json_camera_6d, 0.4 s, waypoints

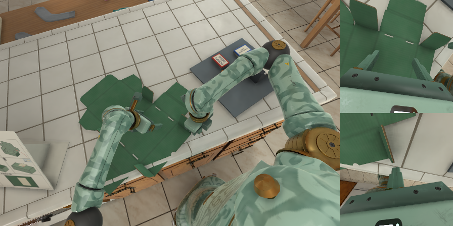R 117 71 708, 13 52 84, 68 -67 31, 0. L -82 27 725, 39 2 92, 79 51 -35, 90. Base. Camera 1648, -5 -42 -91
{"right": {"position": [0.117, 0.071, 0.708], "rotation": [-0.725, -0.532, 0.438, 0.677, -0.667, 0.311], "gripper": 0.000}, "left": {"position": [-0.082, 0.027, 0.725], "rotation": [0.479, -0.859, -0.183, 0.786, 0.512, -0.345], "gripper": 0.090}, "base": [0.000, 0.000, 0.000]}

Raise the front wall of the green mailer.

{"right": {"position": [0.110, 0.081, 0.712], "rotation": [-0.720, -0.535, 0.442, 0.677, -0.680, 0.282], "gripper": 0.000}, "left": {"position": [-0.055, 0.012, 0.764], "rotation": [0.547, -0.810, -0.214, 0.746, 0.587, -0.316], "gripper": 0.090}, "base": [0.000, 0.000, 0.000]}
